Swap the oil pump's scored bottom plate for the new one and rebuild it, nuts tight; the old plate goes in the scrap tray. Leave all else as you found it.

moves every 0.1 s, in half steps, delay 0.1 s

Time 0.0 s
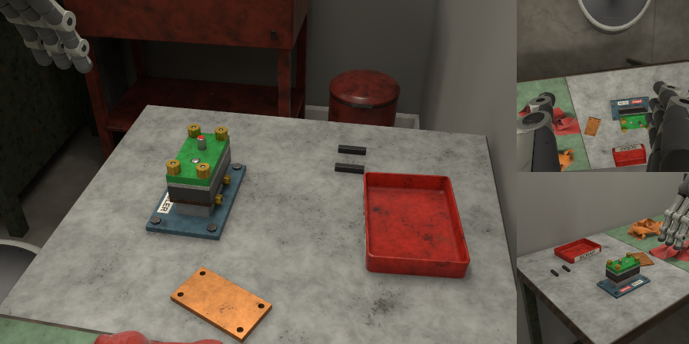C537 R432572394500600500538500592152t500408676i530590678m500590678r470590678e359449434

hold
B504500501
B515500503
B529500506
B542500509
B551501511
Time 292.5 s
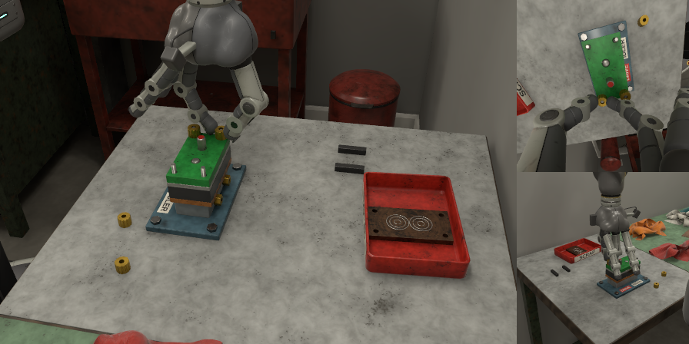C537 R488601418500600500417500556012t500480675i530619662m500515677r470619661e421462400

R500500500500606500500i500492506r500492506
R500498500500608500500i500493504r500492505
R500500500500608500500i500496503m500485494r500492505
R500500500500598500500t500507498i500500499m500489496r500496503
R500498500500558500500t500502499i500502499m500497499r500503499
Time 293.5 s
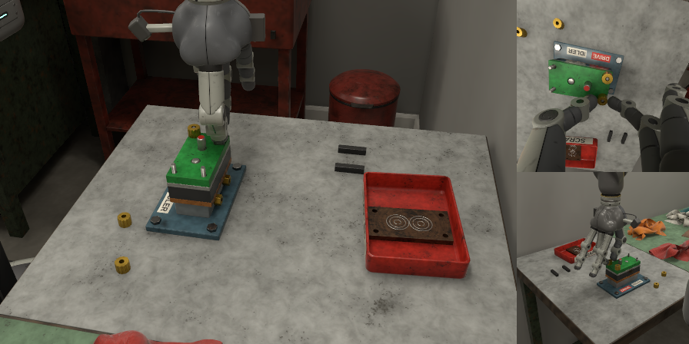C537 R488600418500600500496500600016t500479675i530606672m500518677r470611668e421458409

R500506500500392500500t500499500i500510493m500502500r500506496
R500502500500392500500t500502501i500519485m500498501r500514489
R500500500500394500500t500501500m500498500r500511491
R500500500500398500500t500505499i500509493m500493498r500505496
R500500500500432500500t500510497i500499500m500487495r500497503
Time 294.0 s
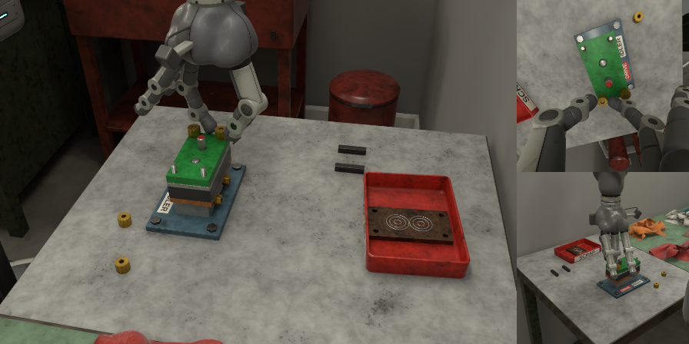C537 R488601418500600500411500546016t500479676i530618662m500518678r470622660e420462399

Rt500511496i500494505m500484494r500493506
R500500500500534500500i500492506r500491507
R500500500500582500500t500507497i500492506m500489496r500492506
R500500500500602500500t500506498i500492506m500491497r500494504
R500500500500606500500t500507498i500492505m500489496
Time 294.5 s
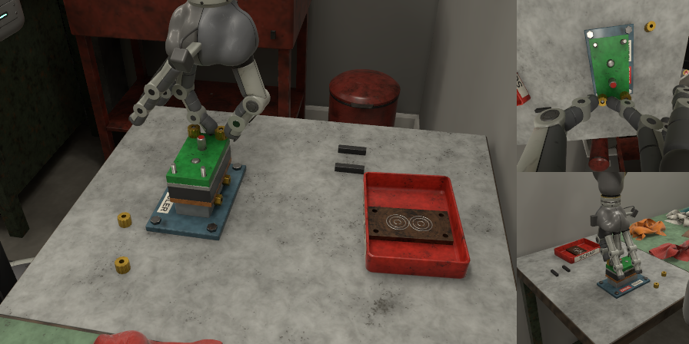C537 R488601418500600500411500546011t500481675i530613667m500516677r470611668e421462399

R500500500498606500500t500509497i500495503m500487495
R500500500498606500500t500510496i500498501m500485494
R500500500500608500500t500510496i500497502m500484493
R498500498500610500500i500496502m500484494
R498498500500584500500t500505498i500498501m500492497r500502499
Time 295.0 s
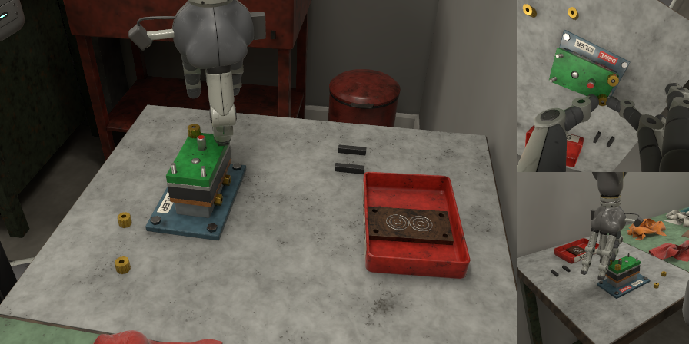C537 R488601418500600500495500600011t500481675i530605672m500516677r470604673e422459409

R500498500500538500500t500499500i500502499m500499500r500501500
R498496500500484500500t500498500m500501500
R498494500500432500500t500497500m500503500
R500496498500400500500t500497500
R500504498500390500500i500501499m500502500r500502499
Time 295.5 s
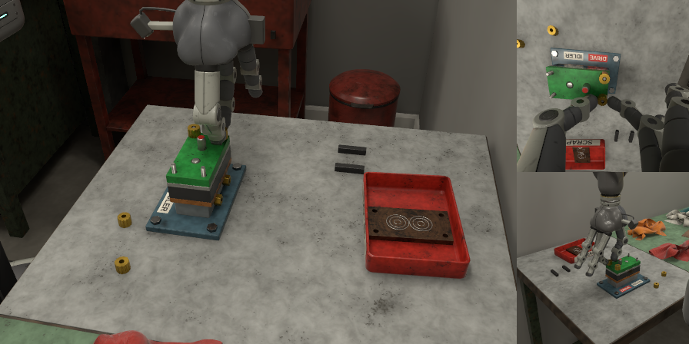C537 R488600418500600500509500600016t500479676i530606672m500518678r470604673e422458410

R500506500500390500500i500508494m500502500r500509494
R500504500500392500500t500499500i500511492m500502500r500515489
R500500500500394500500t500504500i500517487m500497500r500518485
R500500500500396500500
R500500500500408500500t500504500r500508493
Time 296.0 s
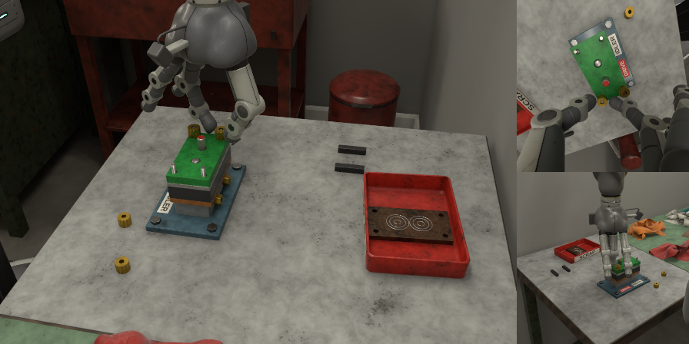C537 R488601418500600500418500557019t500477676i530617663m500520677r470617664e421461400

R500500498500450500500i500502498m500498499r500503498
R500502498500486500500t500506498i500497503m500492497r500497503
Rt500508497i500493506m500488495r500493506
R500500500t500504498i500493506m500494498r500493506
Rt500503499i500492506r500492506
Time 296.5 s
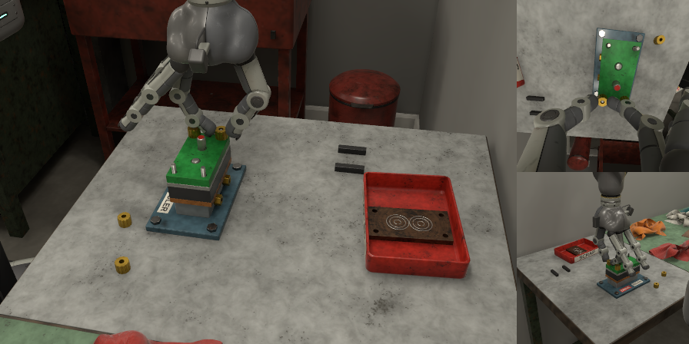C537 R488601418500600500401500517012t500481675i530621660m500516677r470621660e420463396

Ri500492506r500492506
Ri500492506r500492506
R500500500500514500500i500492505r500492505
R500500500500554500500i500496503r500492505
R500500500500590500500t500505498m500492498r500494504
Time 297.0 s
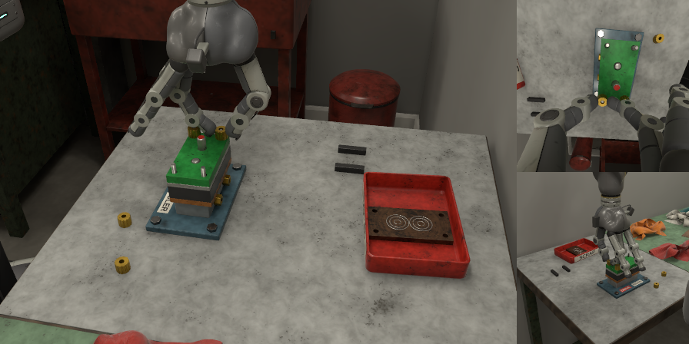C537 R488601418500600500402500521013t500480675i530609670m500516677r470609669e420463397

R500500500500604500500t500507498i500498501m500490497r500493504
R500500500500606500500t500508497i500500499m500488496r500495502
R500500500500606500500t500509497i500501499m500486495r500497501
R500500500500606500500t500510496i500496502m500485494r500497501
R500500500500608500500i500493504r500495502
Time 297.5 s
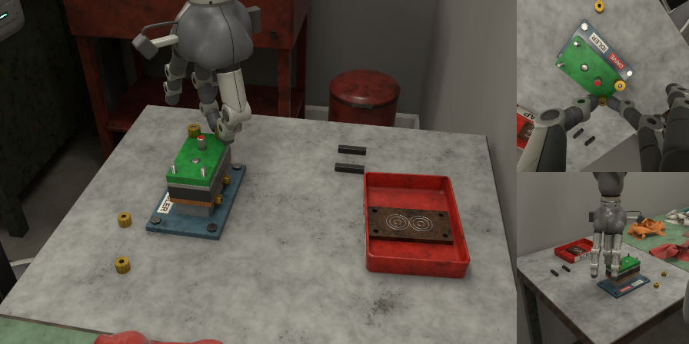C537 R488601418500600500462500592011t500481675i530607670m500516677r470600674e422460406

R500500500500604500500t500508497i500495503m500487495r500496502
R500498500500568500500t500503499i500502499m500495498r500501500
R500498500500518500500t500499500i500506497m500501500r500504498
R500496500500462500500t500498500i500505497m500502500e494504481
R500494500500416500500t500497500m500503500
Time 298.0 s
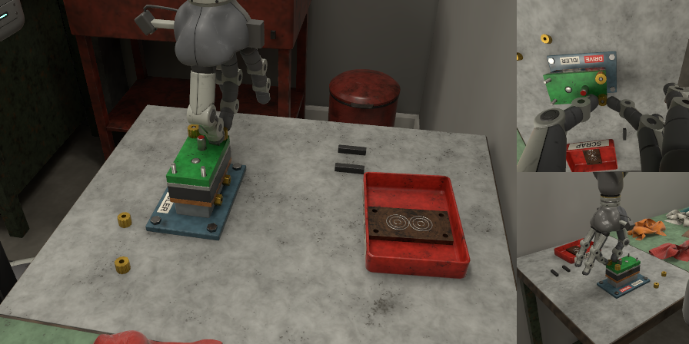C537 R488601418500600500531500595013t500480675i530605672m500517677r470598675e423458412

R498498498500394500500
R498506500500390500500
R500506500500390500500t500499500i500508495m500502500r500511494
R500502500500394500500t500501500i500517487m500500501r500525483
R500500500500394500500t500501500m500499500r500522485
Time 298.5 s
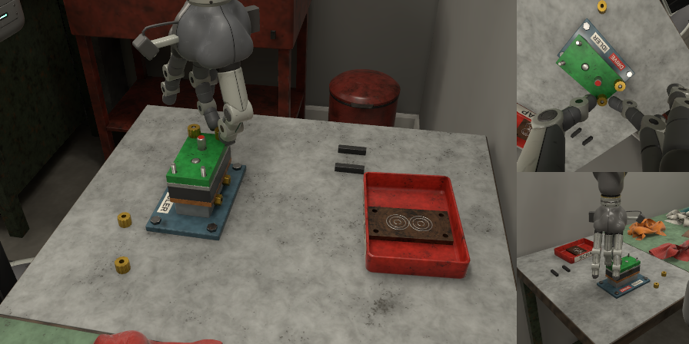C537 R488601418500600500441500580019t500477676i530609669m500520677r470603672e421461403

R500500500500394500500t500504499i500507494m500493498r500510492
R500500498500424500500t500501500i500505495m500499500r500504497
R500502498500468500500t500504499i500502498m500494499r500500499
R500500500500522500500t500508497i500498501m500488495r500498501
R500500500500574500500t500510496i500495504m500485494r500494505
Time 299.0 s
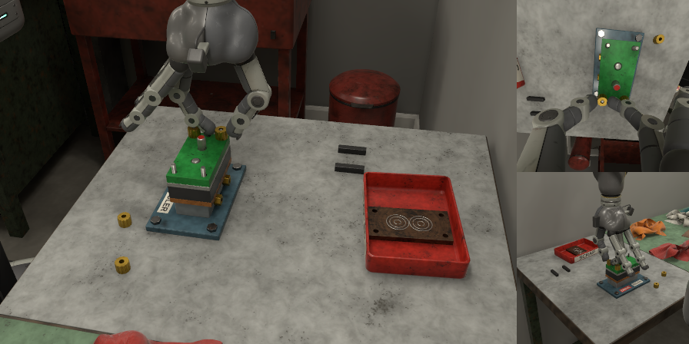C537 R488601418500600500401500517014t500479675i530620661m500517677r470621661e420464396

R500500500500600500500i500494505r500494505
R500500500500606500500t500510497i500495503m500486495r500495503
R500500500500606500500i500497502r500496503
R500500500500606500500t500509497i500497502r500496503
R500500500500606500500i500494504m500485494r500495503
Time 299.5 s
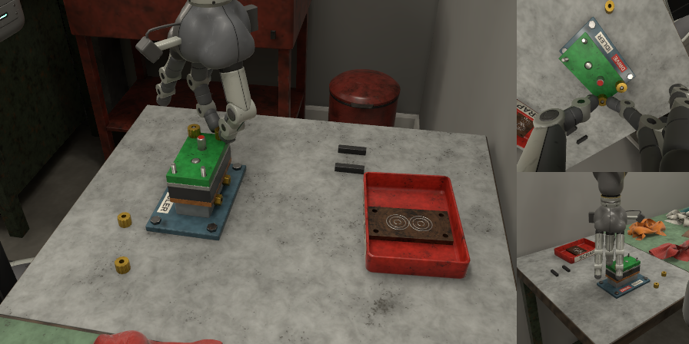C537 R488601418500600500451500587011t500481675i530610669m500516677r470610668e421460404

R500500500500608500500i500495503r500498501
R500500500500592500500t500505498i500499501m500491497
R500500500500548500500t500501500i500503498m500498500r500503498
R500498500500496500500t500499500i500504498m500501500r500502499
R500494500500442500500t500498500m500503500
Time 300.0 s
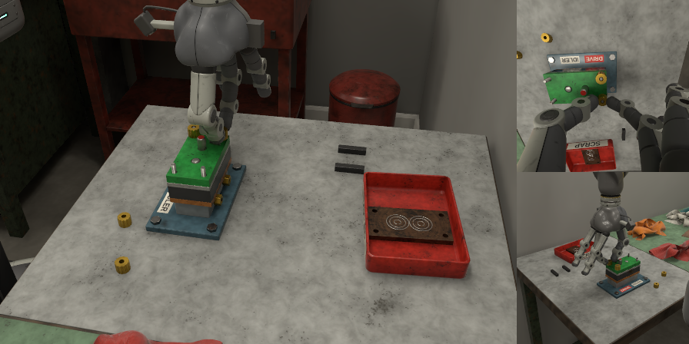C537 R488601418500600500531500595013t500480675i530607671m500516677r470608670e422458411

R498496498500406500500t500498500
R498502498500392500500
R500506500500390500500i500502498m500501500r500502499
R502504500500390500500t500498500i500508494m500502500r500508494
R500502500500392500500t500503501i500515488m500497501r500514488
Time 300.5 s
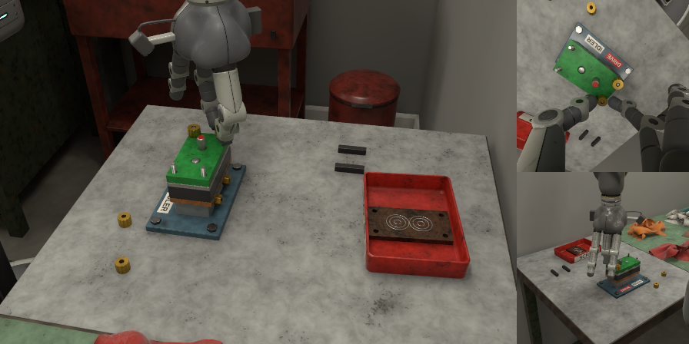C537 R488601418500600500452500587017t500478675i530609669m500519677r470610669e421460404

R500500500500394500500t500502500i500512490m500497500
R498500500500402500500t500502500i500508493m500498500
R500500498500442500500t500502499i500503498m500497499
R500500498500490500500t500507498i500496504m500491497r500503498
R500500500500544500500t500510497i500493506m500487495r500498501
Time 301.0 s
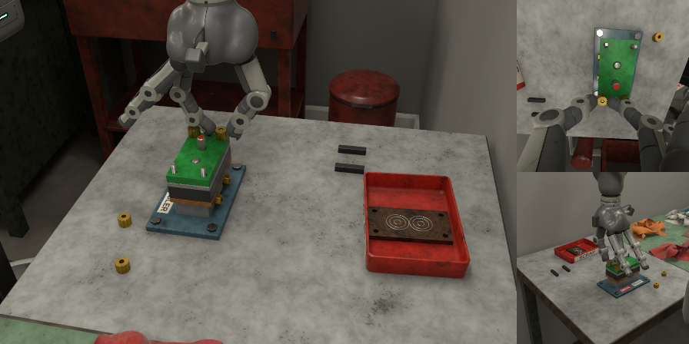C537 R488601418500600500402500518014t500479676i530625657m500517677r470619662e420463396

R500500500500586500500t500508497i500490508m500488495r500494504
R500500500500604500500t500508497i500491507m500487495r500492506
R500500500500606500500t500509496i500492506m500486494r500492505
R500500500500606500500i500492505r500492505
R500500500500606500500t500511496m500484494r500492505
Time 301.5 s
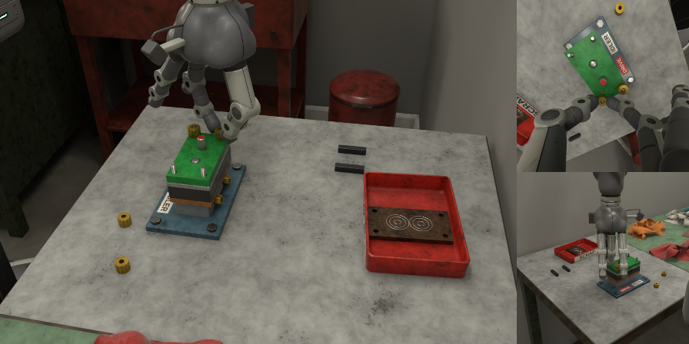C537 R488601418500600500440500580011t500481675i530612667m500516677r470611667e421461403

R500500500500608500500i500495503r500492505
R500500500500608500500t500509497i500495503m500486495r500493504
R500500500500576500500t500504499i500498501m500493498r500499500
R500498500t500499500i500502499m500500499r500505497
R498496500500472500500t500498500m500502500
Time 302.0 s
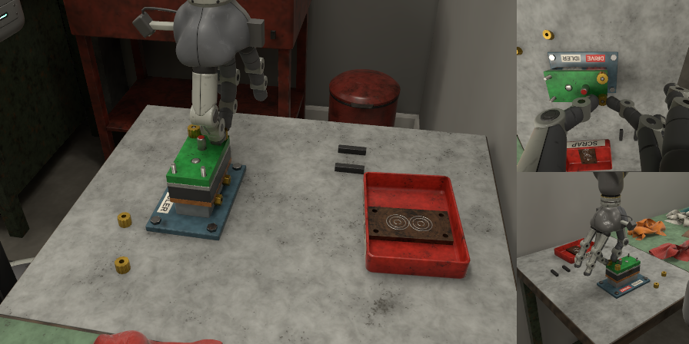C537 R488601418500600500530500595011t500481675i530604672m500516677r470601674e422458411

R498494500500424500500t500497500m500503500
R500498498500398500500
R500504498500390500500
R500506500500390500500t500499500i500508494m500502500r500508494
R500502500500392500500t500498500i500511492m500502500r500513491
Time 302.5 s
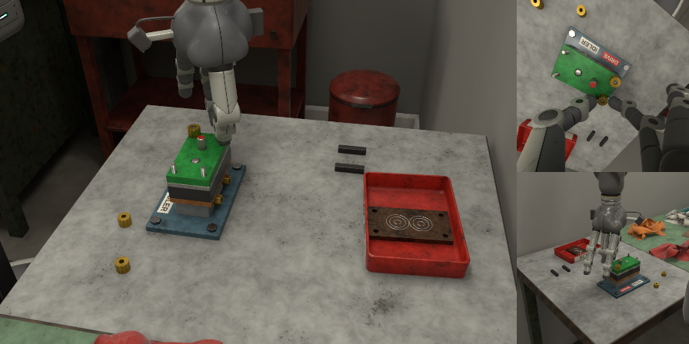C537 R488601418500600500463500593018t500478676i530607671m500519678r470606671e421460405

R500500500500394500500t500501500i500516487m500499500r500517488
R500500500500394500500t500505499i500509493m500493498r500509493
R500502500500416500500t500505500i500507494m500496500r500506495
R500502498500458500500t500503499i500502498m500497499r500502499
R500500500500510500500t500506498i500495504m500492497r500495504
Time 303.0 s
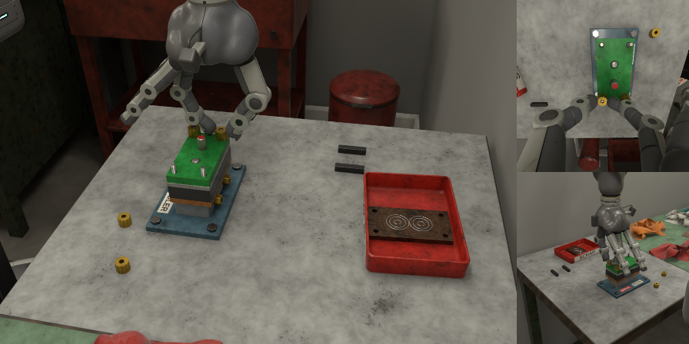C537 R488601418500600500402500521014t500480676i530623659m500517677r470623659e420463396

R500500500500564500500t500510496i500492506m500485494r500493506
R500500500500596500500i500492506r500491507
R500500500500606500500t500510496i500492506m500485494r500494504
R500500500498608500500i500492505r500496503
R500500500498606500500i500492505r500499501
